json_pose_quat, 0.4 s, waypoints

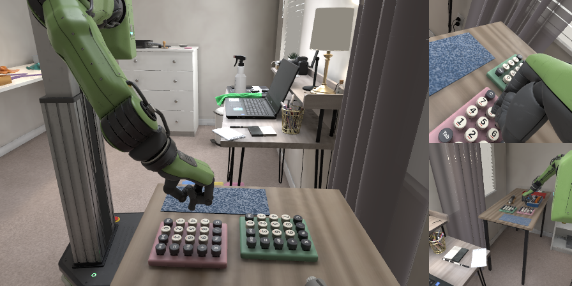R 329 -624 93, -3 10 -99, 97 24 0, 0, tips 21 44 80, 18 48 125, 6 43 75, -10 40 67. Base. Camera 336 -1141 434, 7 93 -37, 100 -7 1
{"arm": {"position": [0.329, -0.624, 0.093], "rotation": [0.043, -0.617, -0.785, -0.032], "gripper": 0.000, "thumb": [0.021, 0.044, 0.080], "index": [0.018, 0.048, 0.125], "middle": [0.006, 0.043, 0.075], "ring": [-0.010, 0.040, 0.067]}, "base": [0.000, 0.000, 0.000]}

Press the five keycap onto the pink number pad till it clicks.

{"arm": {"position": [0.330, -0.624, 0.060], "rotation": [0.043, -0.617, -0.785, -0.033], "thumb": [0.022, 0.045, 0.081]}}
